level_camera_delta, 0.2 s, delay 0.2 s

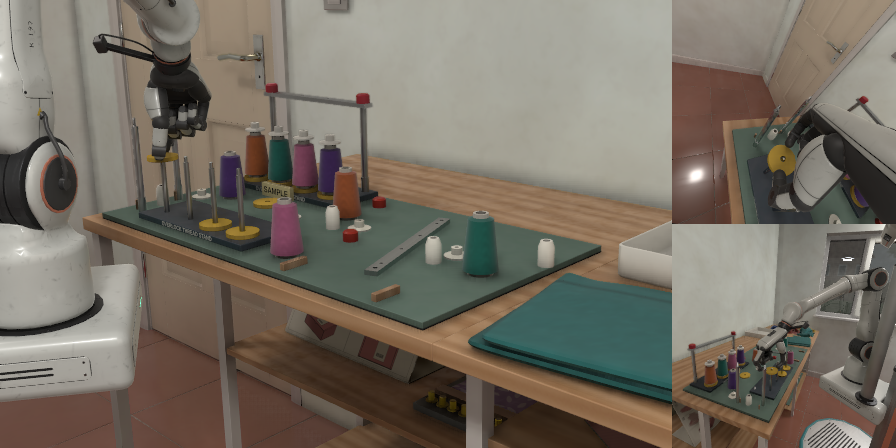R -331 335 1635, -12 99 -4, -2 4 100, 29, tips 22 32 158, 23 100 157, 9 64 90, -14 61 80, -31 59 73. Base. Camera 466, -1 28 96, 100 3 0

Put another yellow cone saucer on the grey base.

R500565500500500500485t502509497i501494498m500500499r499501499l500500499 B500500500
